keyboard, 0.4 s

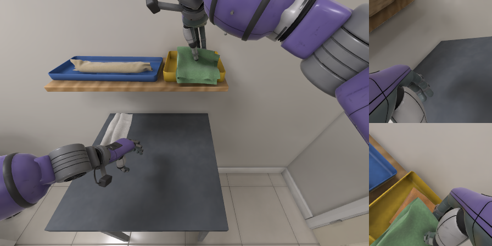R 36 167 470, 21 98 4, 0 -5 100, 0, tips 15 43 122, 21 57 125, 4 57 124, -13 52 122. L -191 473 280, 6 99 12, -42 14 -90, 59, tips 15 -10 124, 21 -84 125, 4 -84 125, -13 -85 122. Base. Head 0 45. Camera 561, 0 70 71, 100 0 0

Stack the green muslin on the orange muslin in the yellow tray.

R> f5 w20 k2
